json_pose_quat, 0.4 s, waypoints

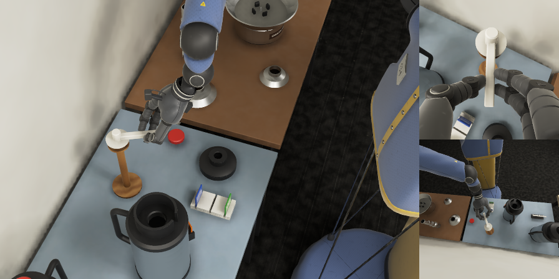R 754 -66 256, 52 9 -85, 17 -99 0, 10, tips 0 -15 176, 15 17 178, -15 17 178. Base. Camera 516 873 1500, 5 -60 -80, -100 -8 0
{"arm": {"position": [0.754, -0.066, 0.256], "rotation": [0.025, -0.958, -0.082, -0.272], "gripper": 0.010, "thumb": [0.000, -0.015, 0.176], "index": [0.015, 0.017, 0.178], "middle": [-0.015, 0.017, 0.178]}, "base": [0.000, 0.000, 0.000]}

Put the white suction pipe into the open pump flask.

{"arm": {"position": [0.753, -0.066, 0.329], "rotation": [0.026, -0.958, -0.082, -0.273], "gripper": 0.000, "thumb": [0.000, 0.008, 0.165], "index": [0.015, 0.000, 0.170], "middle": [-0.015, -0.001, 0.170]}}
